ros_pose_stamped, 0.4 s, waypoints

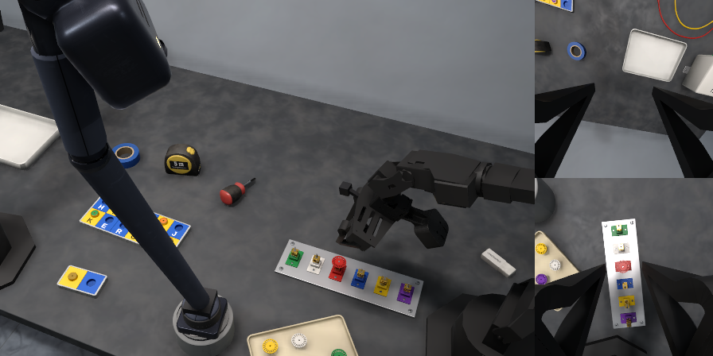R 163 -211 927, 10 38 -92, 98 -21 2, 42. L 398 470 1094, -3 0 -100, 0 100 0, 66. Camera -452 -210 1686, 68 15 -72, 21 -98 0
right_pose: {position: {x: 0.1629, y: -0.2110, z: 0.9268}, orientation: {x: -0.762, y: -0.616, z: -0.163, w: 0.118}}
right_gripper: {position: 0.0416}
left_pose: {position: {x: 0.3975, y: 0.4695, z: 1.0939}, orientation: {x: 0.001, y: -1.000, z: 0.000, w: 0.015}}
left_gripper: {position: 0.0660}

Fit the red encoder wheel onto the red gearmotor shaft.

right_pose: {position: {x: 0.1635, y: -0.2099, z: 0.9529}, orientation: {x: -0.762, y: -0.615, z: -0.164, w: 0.119}}
right_gripper: {position: 0.0411}
left_pose: {position: {x: 0.3974, y: 0.4696, z: 1.0939}, orientation: {x: 0.001, y: -1.000, z: 0.000, w: 0.015}}
